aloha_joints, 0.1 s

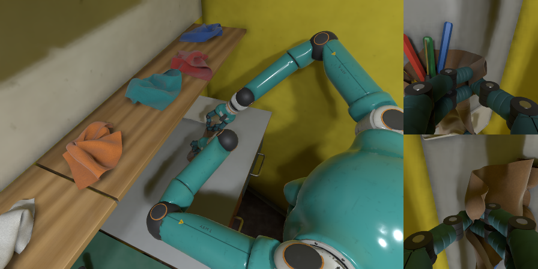R joints 119 62 -118 104 60 -30 -106, 613 -150 923, 58 25 -78, -75 -21 -63, 0, tips 0 -6 147, 12 5 148, -12 6 148. L joints 86 35 -67 108 -144 91 99, 552 2 928, 66 -4 -75, 74 23 64, 0, tips 0 7 146, 12 -6 148, -12 -5 147. Torso joints 452. Base. Camera 84 419 1659, 51 -49 -71, -74 -66 -7
[1.510, 0.605, -1.163, 1.878, -2.507, 1.585, 1.727, 0.00, 0.000, 0.007, 0.146, 0.012, -0.006, 0.148, -0.012, -0.005, 0.147, 2.075, 1.079, -2.059, 1.821, 1.042, -0.516, -1.850, 0.00, 0.000, -0.006, 0.147, 0.012, 0.005, 0.148, -0.012, 0.006, 0.148, 0.452, 0.000, 0.000, 0.000]

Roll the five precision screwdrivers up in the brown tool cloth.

[1.493, 0.630, -1.163, 1.820, -2.528, 1.491, 1.681, 0.00, 0.000, -0.002, 0.142, 0.012, 0.001, 0.145, -0.012, 0.002, 0.144, 2.055, 1.011, -2.059, 1.707, 1.084, -0.476, -1.891, 0.00, 0.000, 0.004, 0.142, 0.012, -0.003, 0.144, -0.012, -0.003, 0.145, 0.452, 0.000, 0.000, 0.000]
